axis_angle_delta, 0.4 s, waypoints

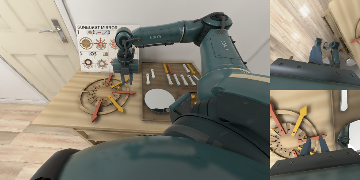R 406 -236 875, 0 1 -100, -65 -76 -1, 28. L 328 247 975, -2 -1 -100, -3 -100 1, 0. Base. Head -37 46. Camera 94 -49 1187, 56 -42 -72, -61 -80 0

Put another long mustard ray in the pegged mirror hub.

right position: 1.1 -15.6 0.0; rotation: -0.99 0.15 -0.03 0.4
left position: 0.0 0.0 0.0; rotation: 0.89 -0.44 -0.09 0.1; gripper: 0.0
base: 0.0 0.0 0.0
